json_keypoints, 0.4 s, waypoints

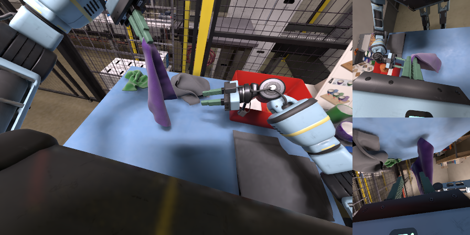R 544 -10 158, -1 93 -37, -100 -1 0, 44. L 503 181 366, -45 -57 -69, -2 77 -63, 3. Base. Head 14 54. Camera 184 18 501, 56 14 -81, 25 -97 0
{"right": {"points": [544.8, -121.9, 203.0, 575.5, -10.2, 158.4, 511.8, -10.8, 158.3]}, "left": {"points": [557.2, 250.0, 448.7, 502.9, 190.3, 359.1, 503.3, 172.6, 373.6]}, "base": [0.0, 0.0, 0.000], "head": [0.251, 0.951]}

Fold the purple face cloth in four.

{"right": {"points": [544.8, -121.9, 202.6, 575.6, -10.3, 157.9, 511.9, -10.9, 157.8]}, "left": {"points": [558.4, 248.8, 434.6, 503.2, 189.4, 345.5, 503.4, 172.6, 359.3]}, "base": [0.0, 0.1, 0.000]}
